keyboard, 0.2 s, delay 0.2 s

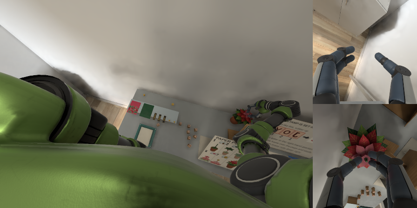R 723 762 280, 2 100 -6, 25 -6 -97, 13, tips 0 -15 145, 12 16 147, -12 15 147. L -557 750 304, -56 73 39, 1 -47 88, 46, tips 0 32 146, 12 -31 147, -12 -31 147. Base. Camera 953, 0 90 43, 100 0 0

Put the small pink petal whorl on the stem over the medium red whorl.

R> z9 thumb 0 -1 1 index 0 2 0 middle 0 2 0
